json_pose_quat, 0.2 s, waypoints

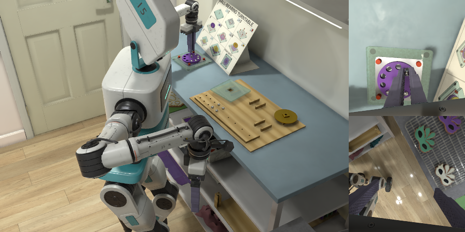R 323 -392 197, 0 0 -100, 0 -100 0, 128. L 122 789 53, 0 -1 -100, 56 83 -1, 11. Base. Camera 428 -1289 1194, -15 78 -61, 98 18 -2
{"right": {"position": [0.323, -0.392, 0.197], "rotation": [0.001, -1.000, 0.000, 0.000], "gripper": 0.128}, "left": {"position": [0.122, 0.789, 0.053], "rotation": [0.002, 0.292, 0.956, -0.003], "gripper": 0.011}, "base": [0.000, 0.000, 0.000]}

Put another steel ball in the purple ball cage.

{"right": {"rotation": [0.000, -1.000, 0.000, 0.000]}, "left": {"position": [0.123, 0.790, 0.052], "rotation": [0.002, 0.293, 0.956, -0.001], "gripper": 0.000}}
